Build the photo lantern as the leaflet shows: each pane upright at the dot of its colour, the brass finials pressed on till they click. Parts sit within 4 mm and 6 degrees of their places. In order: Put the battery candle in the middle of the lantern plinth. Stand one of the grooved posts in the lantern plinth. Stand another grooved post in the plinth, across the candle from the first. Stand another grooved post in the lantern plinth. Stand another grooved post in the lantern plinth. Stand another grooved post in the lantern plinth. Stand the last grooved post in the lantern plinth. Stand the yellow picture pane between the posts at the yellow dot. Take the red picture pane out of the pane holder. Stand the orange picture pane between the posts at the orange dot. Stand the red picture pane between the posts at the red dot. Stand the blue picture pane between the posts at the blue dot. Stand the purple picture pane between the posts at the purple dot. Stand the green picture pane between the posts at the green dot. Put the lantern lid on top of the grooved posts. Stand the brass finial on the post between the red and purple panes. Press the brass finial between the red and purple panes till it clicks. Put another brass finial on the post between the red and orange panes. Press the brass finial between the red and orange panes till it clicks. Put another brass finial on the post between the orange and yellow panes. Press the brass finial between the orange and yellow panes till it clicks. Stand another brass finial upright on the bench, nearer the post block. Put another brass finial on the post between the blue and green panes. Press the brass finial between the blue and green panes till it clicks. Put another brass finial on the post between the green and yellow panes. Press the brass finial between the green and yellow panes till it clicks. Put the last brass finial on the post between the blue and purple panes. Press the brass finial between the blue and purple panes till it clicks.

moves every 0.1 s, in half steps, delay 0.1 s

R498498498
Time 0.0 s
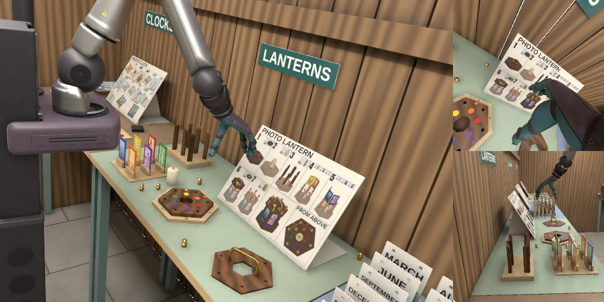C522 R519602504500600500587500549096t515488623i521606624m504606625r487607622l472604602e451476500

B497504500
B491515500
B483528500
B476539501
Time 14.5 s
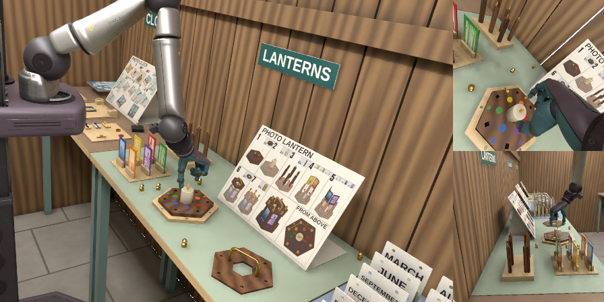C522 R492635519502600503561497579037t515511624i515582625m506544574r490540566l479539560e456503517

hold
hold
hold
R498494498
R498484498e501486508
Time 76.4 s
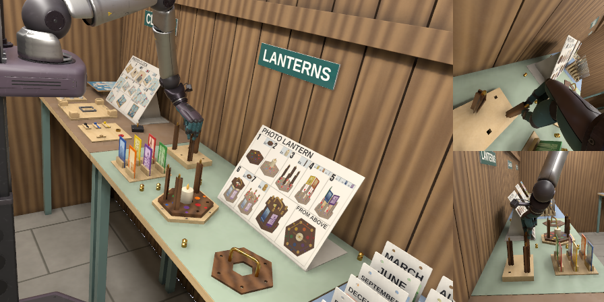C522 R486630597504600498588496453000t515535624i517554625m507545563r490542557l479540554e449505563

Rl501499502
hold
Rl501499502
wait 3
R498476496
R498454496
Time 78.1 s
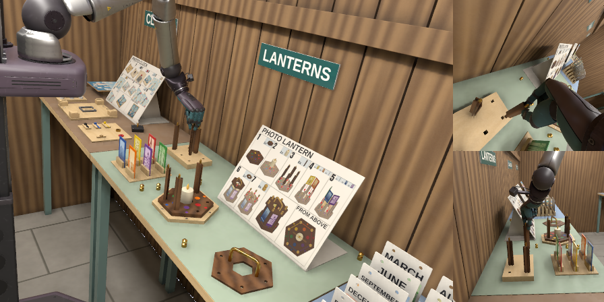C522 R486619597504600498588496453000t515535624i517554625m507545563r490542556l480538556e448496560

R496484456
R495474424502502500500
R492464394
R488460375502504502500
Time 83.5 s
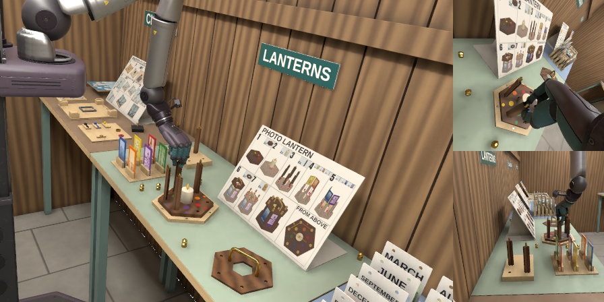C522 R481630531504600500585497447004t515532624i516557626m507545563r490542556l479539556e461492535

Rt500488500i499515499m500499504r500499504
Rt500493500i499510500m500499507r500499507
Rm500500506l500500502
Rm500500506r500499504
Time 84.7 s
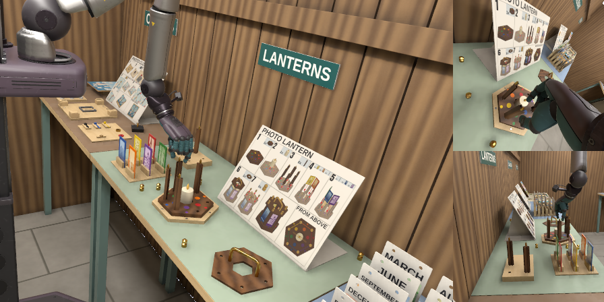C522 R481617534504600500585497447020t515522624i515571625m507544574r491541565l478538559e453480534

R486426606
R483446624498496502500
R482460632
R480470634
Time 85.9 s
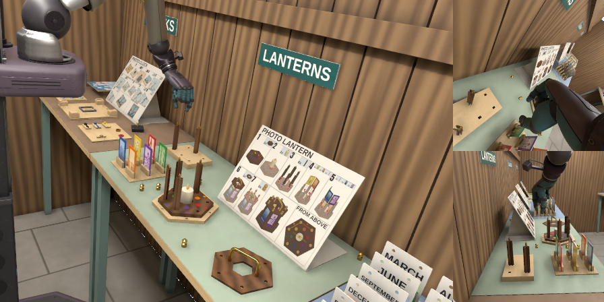C522 R472599599503600499587496451020t515522624i515571625m507544574r491541565l478538559e439481557

R483530624
R487566602500498500500
R489596573
R494614539502496500500
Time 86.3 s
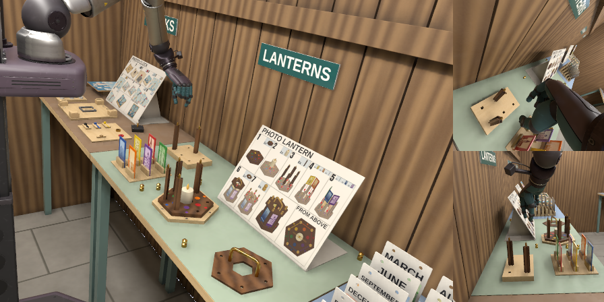C522 R470608622503600498588496452020t515522624i515571625m507544574r491541565l478538559e437497569

R497616514
R500602500
R500580496
R500548498
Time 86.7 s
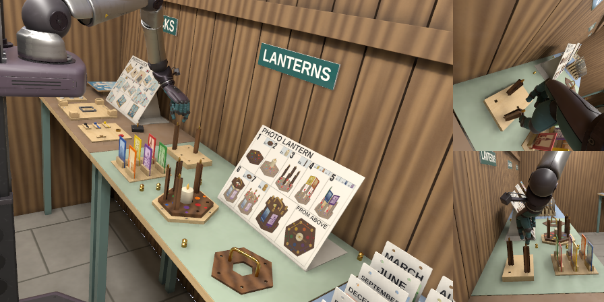C522 R469625624503600498588497453020t515522624i515571625m507544574r491541565l478538559e438511575

hold
hold
hold
hold
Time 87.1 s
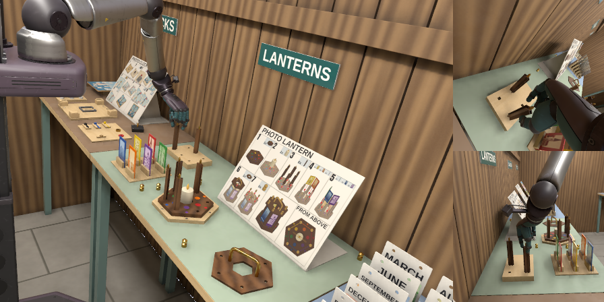C522 R469630624503600499588497453020t515522624i515571625m507544574r491541565l478538559e437514575

hold
R498500496t500504500i500495500
hold
Rt500504500i500495500
R500500496t500503500i500495500
Rt500503500i500495500
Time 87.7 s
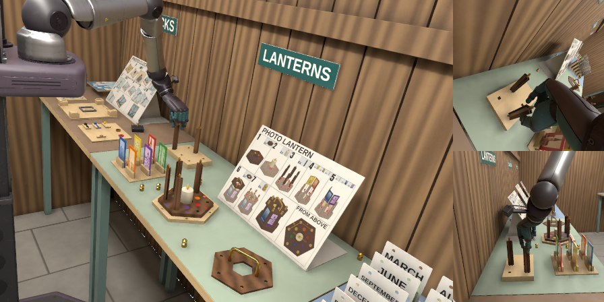C522 R469630624503600499588497453014t515526624i515566626m507544574r491541565l478538559e437514576

Rt500503500i500495500
Rt500504500i500494500
Rt500504500i501494500
Rt500504500i501494500
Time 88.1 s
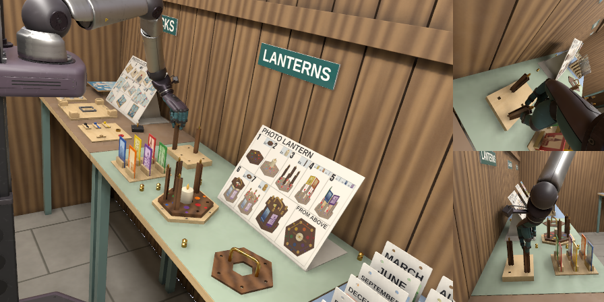C522 R469630624503600499588497453007t515530624i516560626m507544574r491541565l478538559e437514575

Rt500504500i501494500
Rt500504500i501494499
Rt499500500i500497499
Rt500506498i501492497m500500499l501501499
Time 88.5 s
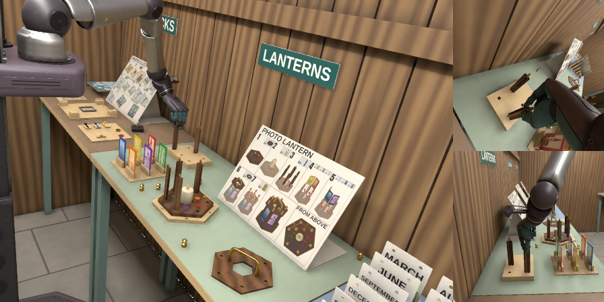C522 R469630624503600499588497453001t515533625i516554626m507544574r491541565l478538559e437514575

Rt501513496i502487495m500500497r499500497l501501498
Rt502518494i503484493l501501497
Rm500500497
Rl502498499
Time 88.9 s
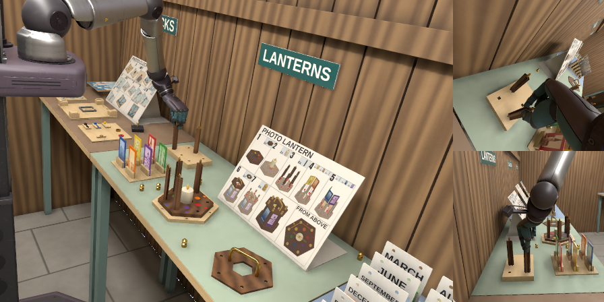C522 R469630624503600499588497453000t515534624i516553625m507544571r490541563l479540557e437514576

Rr500500499
hold
Rl501499501
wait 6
R498474496
R498452496
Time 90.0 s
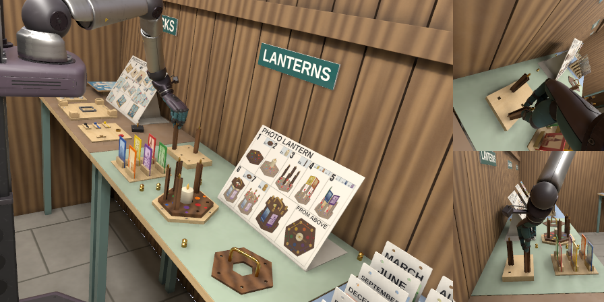C522 R469628624503600499588497453000t515534624i517553625m507544570r490540562l480537557e437513575

R500438498
R500444498
R500462498
hold
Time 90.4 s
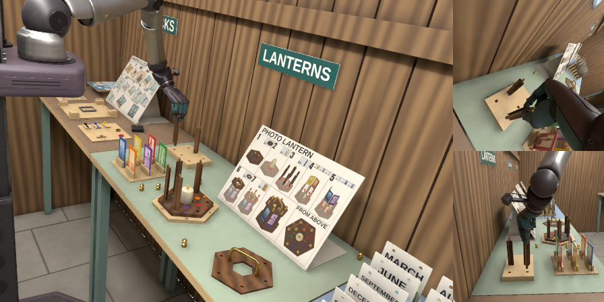C522 R469620624503600499588497453000t515534624i517553625m507544570r490540562l480537557e438506573

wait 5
R500496496
hold
hold
R500498496
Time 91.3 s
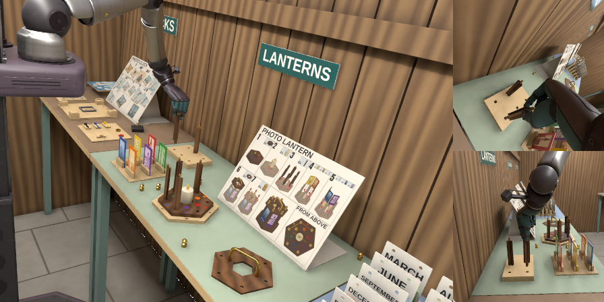C522 R469619624503600499588497453000t515534624i517553625m507544570r490540562l480537557e438505573

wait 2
R510490473500494500500
R519480444500488500500
R532466413500482500500
R540460392500476500500e522414436
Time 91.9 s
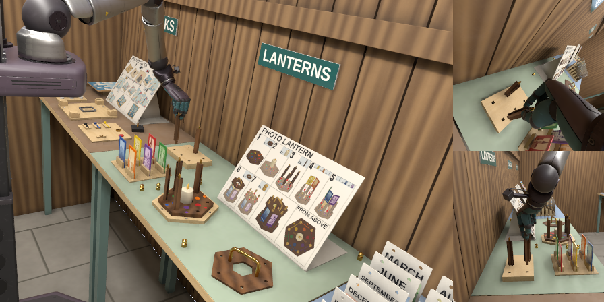C522 R471618619503600499590496457000t515534624i517553625m507544570r490540562l480537557e440499568

R545454379498474500500e517410428
R545454375498472502500
R545454375498472502500
R545454373498472502500
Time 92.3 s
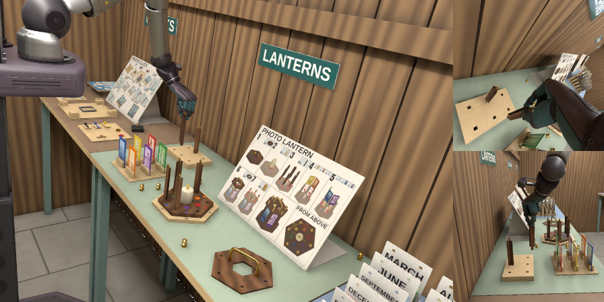C522 R480609596503600499596497474000t515534624i517553625m507544570r490540562l480537557e443483555

R547454375500474500500
R547454375500474500500
R547454375500472500500
R545456375498472500500
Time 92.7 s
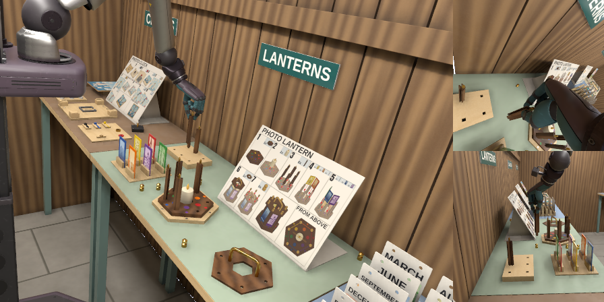C522 R489601575503600499599497490000t515534624i517553625m507544570r490540562l480537557e443471540

R545456373498472500500
R545456375500472500500
R545456373500472502500
R545458373500472502500
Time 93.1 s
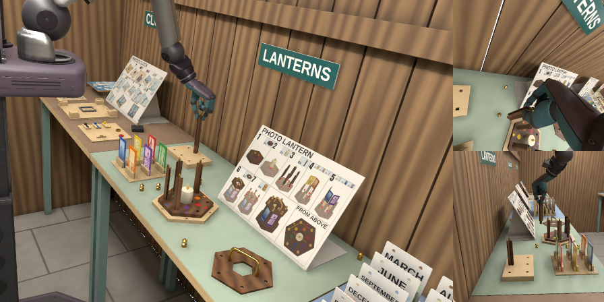C522 R496595556503600499600497505000t515534624i517553625m507544570r490540562l480537557e441463523

R546466371498472500500
R546480373500472500500
R543510380500474500500
R538542394500474500500e544556343
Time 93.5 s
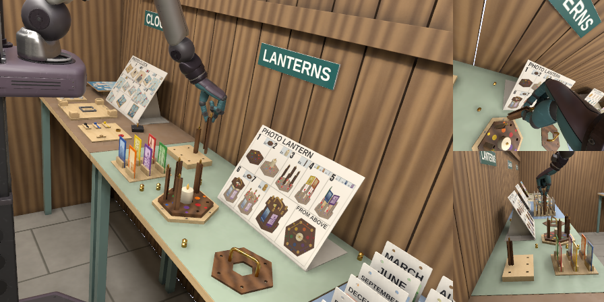C522 R505590532503600499597498524000t515534624i517553625m507544570r490540562l480537557e442462501

R527582425500472500500e561588358
R516610456500472498500e571612377
R506626481500472498500
R499626494500476498500
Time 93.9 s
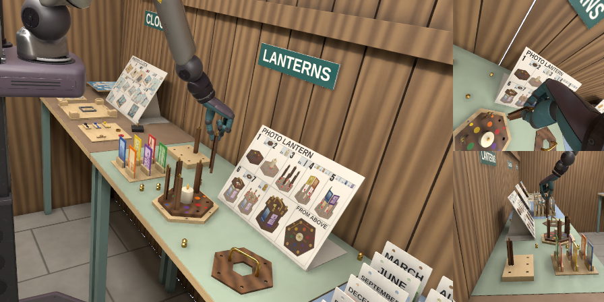C522 R509605522502600499593498538000t515534624i517553625m507544570r490540562l480537557e454478480

R496606498500482500500
R496580500
R496546500500494498500
hold
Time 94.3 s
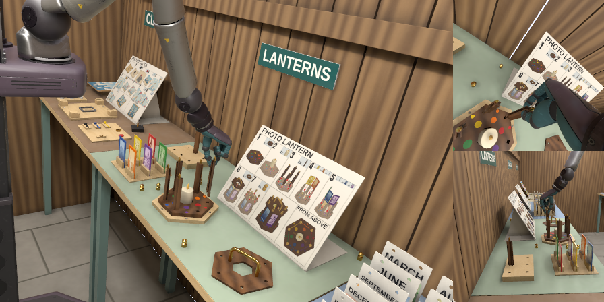C522 R509623522503600499588498547000t515534624i517553625m507544570r490540562l480537557e461494473

hold
R498500500
hold
hold
R498498500
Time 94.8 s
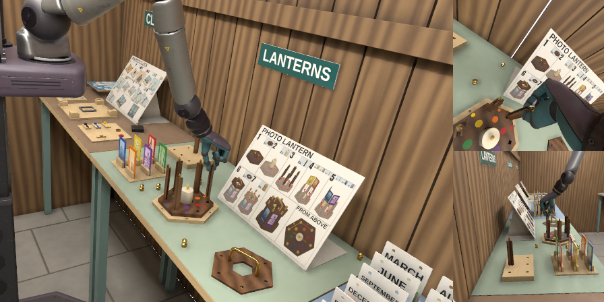C522 R509624522503600499588498548000t515534624i517553625m507544570r490540562l480537557e461495473

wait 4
R496498502
hold
hold
hold
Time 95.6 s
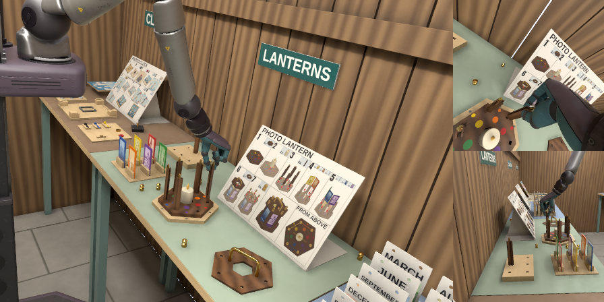C522 R509624522503600499588498548000t515534624i517553625m507544570r490540562l480537557e461495473

R498500502
R498502502
R496504502
R496506500
R496506500
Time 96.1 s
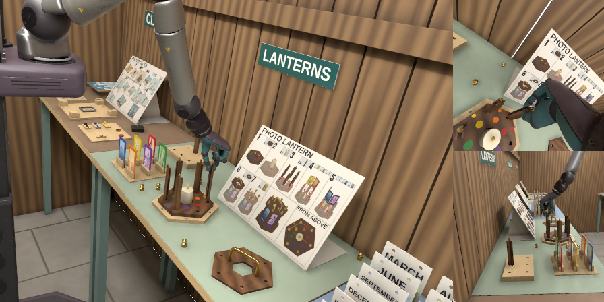C522 R509625523503600499588498548000t515534624i517553625m507544570r490540562l480537557e461495473

R498508500
R498508500
R498508500
R498506500
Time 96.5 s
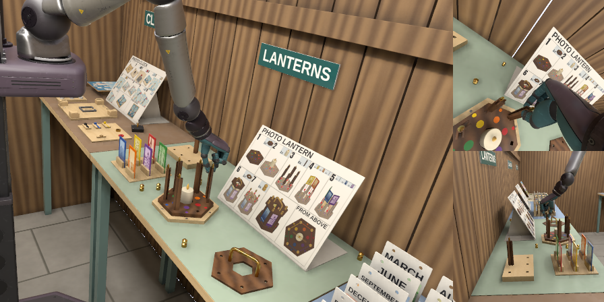C522 R509626523503600499588498548000t515534624i517553625m507544570r490540562l480537557e462497473

hold
hold
hold
R498504500
R498508500
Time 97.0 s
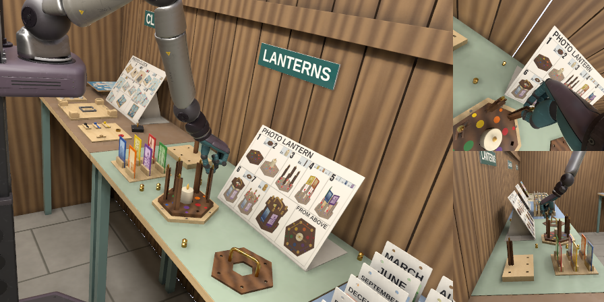C522 R509627523503600499588498548000t515534624i517553625m507544570r490540562l480537557e462498473

R498512500
R496512500
R496510500
R498508500
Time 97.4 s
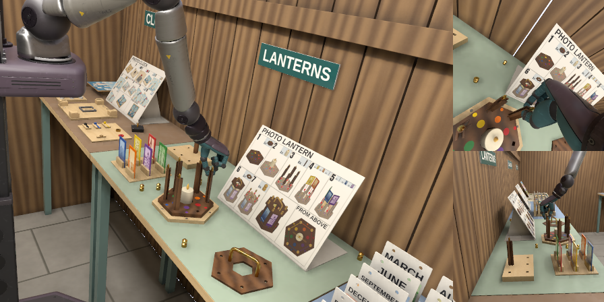C522 R508629523503600499588498548000t515534624i517553625m507544570r490540562l480537557e463500473

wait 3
Rt502512496i502488495l500499501
Rt501504499i501496499
Rt500499500i500501500l500501500
Rt500497500i500503500l500501499
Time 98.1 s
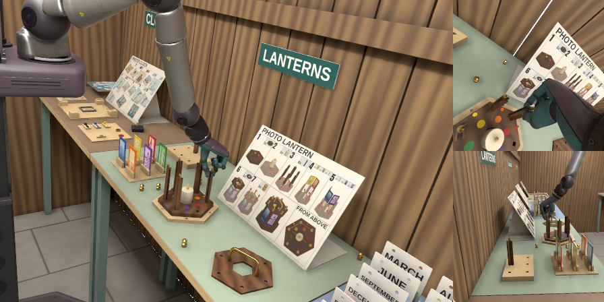C522 R509630523503600499588498548001t515533624i517554626m507544570r490540562l480536558e463500473

Rt500495500i499505500
Rt500486500i498518499m500500502r500500502l500501501
Rt501489500i499516500
Rt500494500i499511500m500500502r500500502l500501502
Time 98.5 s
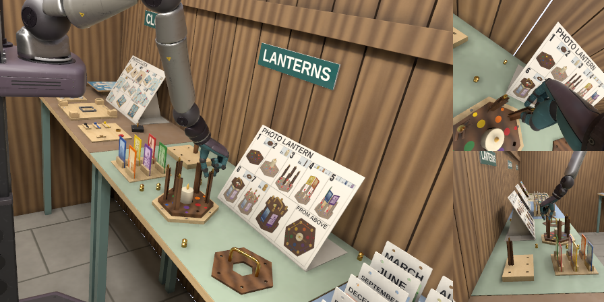C522 R509630523503600499588498548015t514524624i515565625m507544571r490540563l479538558e463501473

Rm499500502r500500502
Rt500501500r500500502l500501501
Rm500500502
hold
R498492498m500500501
R498470498
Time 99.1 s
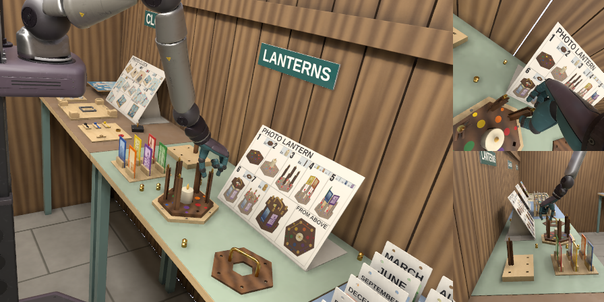C522 R509630523503600499588498548021t515522624i515572625m507543574r490541566l479539559e463500473

R496442504502502500500
R494420527502510500500
R489412553500518500500e481408582
R482420588500524500500
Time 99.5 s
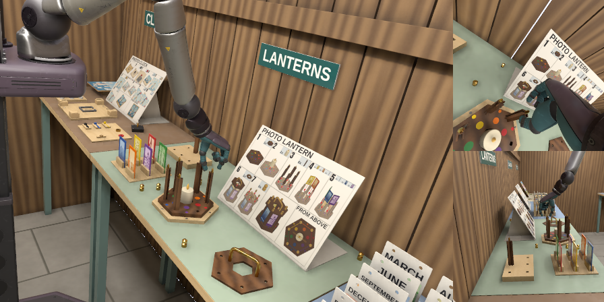C522 R508618526503600499590497543021t515522624i515572625m506543574r490541566l479539559e460489479

R478436612500528500500
R476450627500530500500
R476458633500532500500
R474462633500532500500e467464664
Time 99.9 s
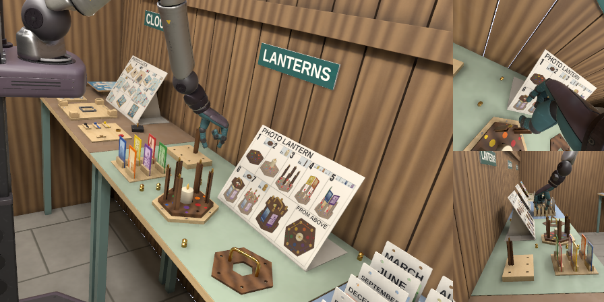C522 R505609547503600499596497527021t515522624i515572625m506543574r490541566l479539559e458478506

R474464633500532500500e460474650
R474464633500530500500e456484633
R476464633500530500500e457492617
R476464635500530500500e465504598
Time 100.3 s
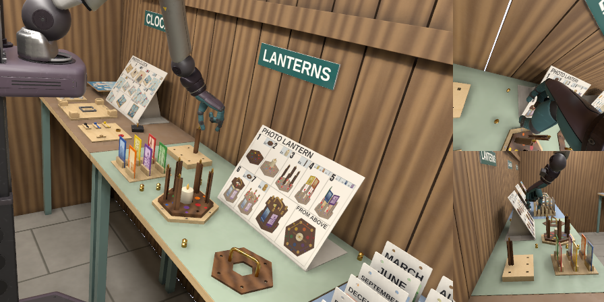C522 R501603570503600499600497509021t515522624i515572625m506543574r490541566l479539559e451474529

R476464633502532500500
R474466633502532500500
R472470633500532500500
R474478633500530500500
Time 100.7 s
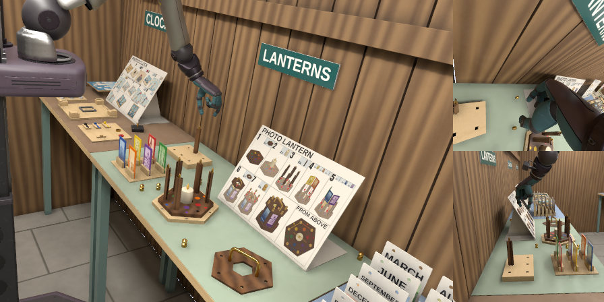C522 R497597594504600499599496490021t515522624i515572625m506543574r490541566l479539559e447477543

R474490633500530500500
R475518625502530500500
R478548610502530500500
R483586578502530500500
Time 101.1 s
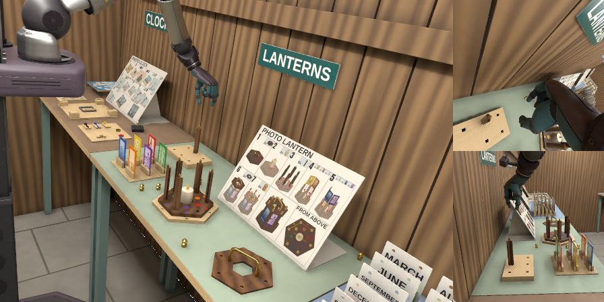C522 R494597614503600499597497474021t515522624i515572625m506543574r490541566l479539559e446490558

R490610545500530500500
R496624518502528498500
R498620504502524498500
R498602498502516498500
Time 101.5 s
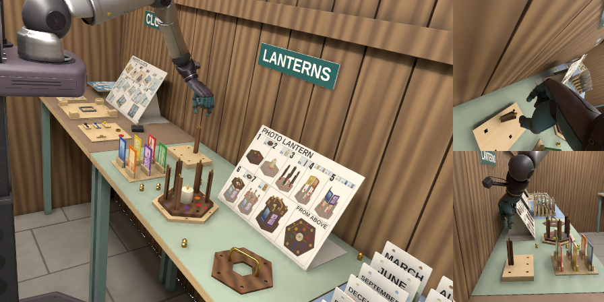C522 R492616623503600498590497458021t515522624i515572625m506543574r490541566l479539559e445511568

R498578496
R500546496
hold
R500504496
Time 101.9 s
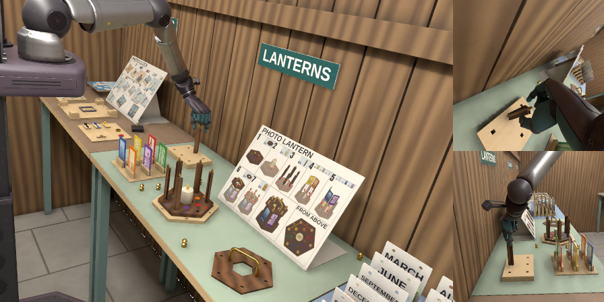C522 R492629623503600498588496453021t515522624i515572625m506543574r490541566l479539559e445520571

hold
hold
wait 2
R502498496
hold
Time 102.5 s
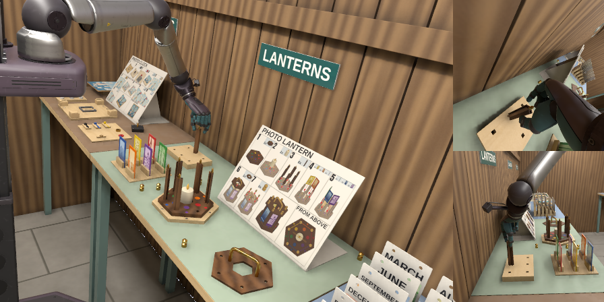C522 R492630623503600498588496453021t515522624i515572625m506543574r490541566l479539559e445520570

hold
R500498496
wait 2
R498500496t500504500i500495500
R498502496
Rt500504500i500495500
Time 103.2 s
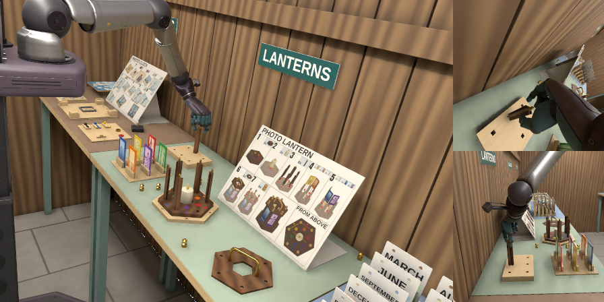C522 R492630622503600499588496453018t515524624i515570625m506543574r490541566l479539559e445520570

R498500496t500504500i500495500
Ri500495500
Rt500503500i500494500
Rt500504500i500494500
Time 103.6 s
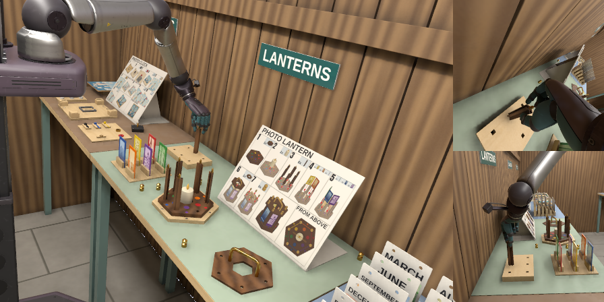C522 R492630622503600498588496453011t515528624i515564626m506543574r490541566l479539559e445520570

Ri501494500
Rt500504500i501494500
Rt500504500i501494500
Rt500504500i501494500
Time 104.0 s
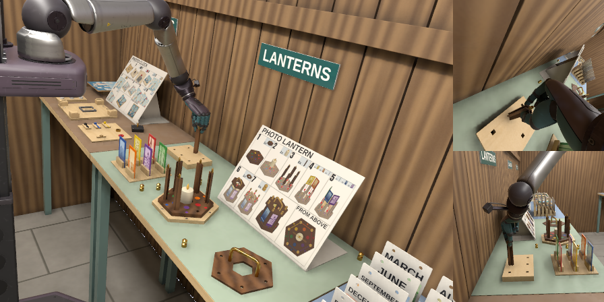C522 R492630622503600498588496453002t515533624i516556626m506543574r490541566l479539559e445520570

Rt500502500
Rt500505498i501493497m500500499
Rt501512496i502487494m500500497r500500497l501500498
Rt502518494i503483492
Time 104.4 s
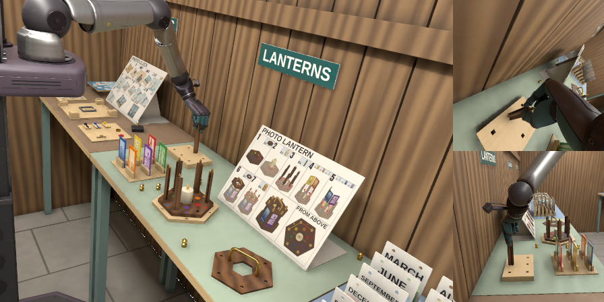C522 R492630622503600498588496453001t515533624i517553626m506543574r490541566l479539559e445520570

Rt502517494i503484493m500500497r500500497l501500497
Rl502498499
hold
Rt501515495
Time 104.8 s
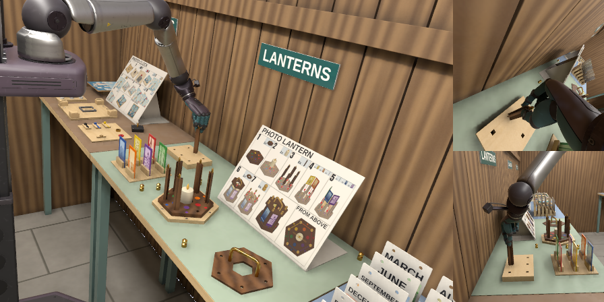C522 R492630622503600498588496453000t516535624i521553626m506544570r490540562l480537557e445520570

Rl501499501
Rt502515495
Rl501499502
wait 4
R500476496
R500454496
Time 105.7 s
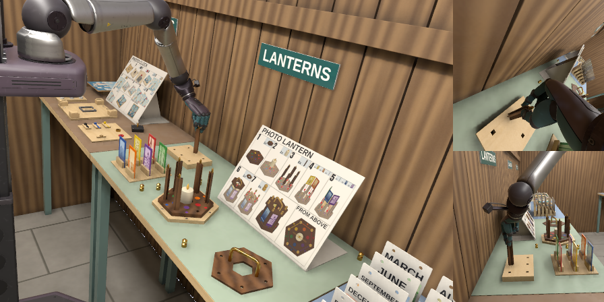C522 R492629622503600498588496453000t516535624i521553626m506544570r490540563l481536559e445520570

R500438498
R500438498
R498458496
hold
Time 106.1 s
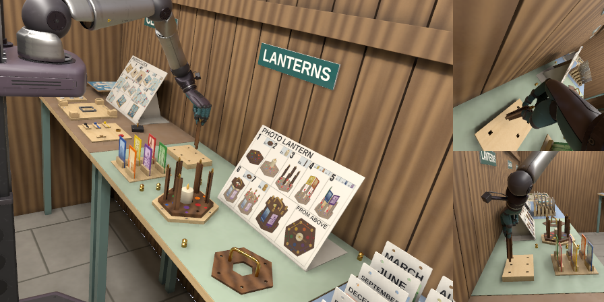C522 R492620622504600499588496453000t515535624i521553626m506544570r490540563l481536559e446512568

hold
hold
R501476484e498478498
R503454466500502500500
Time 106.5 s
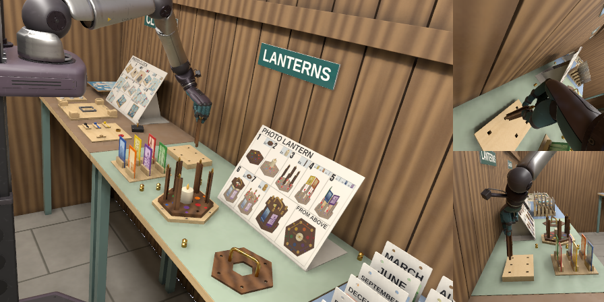C522 R492618621503600498588496453000t515535624i521553626m506544570r490540563l481536559e446511568

R506438433498506500500
R507438401498508500500
R511446378498508500500
R512456368498508500500
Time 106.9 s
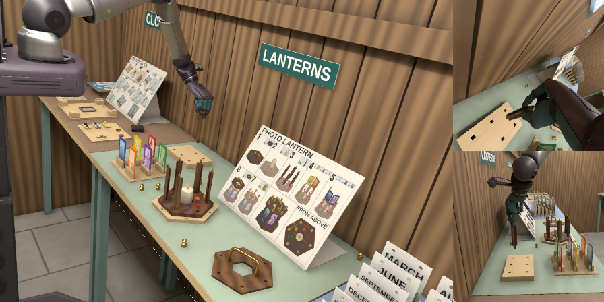C522 R494609608504600498586496450000t515535624i521553626m506544570r490540563l481536559e448496560

R512462366498508500500
R512464366498508500500
R510464367498508502500
R510464365498508502500
